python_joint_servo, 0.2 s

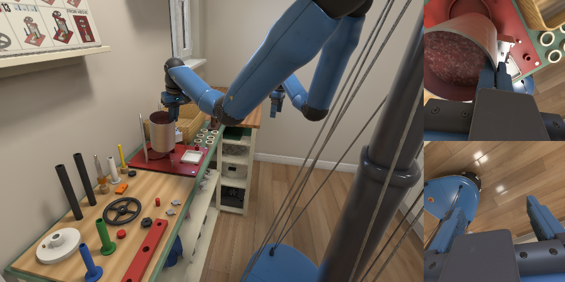R joints 46 1 114 0 -115 -46, 324 -467 141, 0 0 -100, 0 -100 0, 94. L joints -19 33 78 1 -99 -5, 634 19 203, 20 -8 -98, -41 -91 -1, 8. Torso joints 803. Base. Camera 26 682 557, 47 -75 -47, -85 -53 1
right.servo_j([0.803, 0.023, 1.981, 0.001, -2.003, -0.802])
right.gripper.move(0.094)
left.servo_j([-0.337, 0.578, 1.356, 0.011, -1.720, -0.088])
left.gripper.move(0.008)
torso.move(0.803)
base.move(0.000, 0.000, 0.000)

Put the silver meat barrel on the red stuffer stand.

right.servo_j([0.807, 0.019, 1.986, 0.003, -2.003, -0.806])
left.servo_j([-0.342, 0.597, 1.327, -0.012, -1.708, -0.226])
left.gripper.move(0.000)
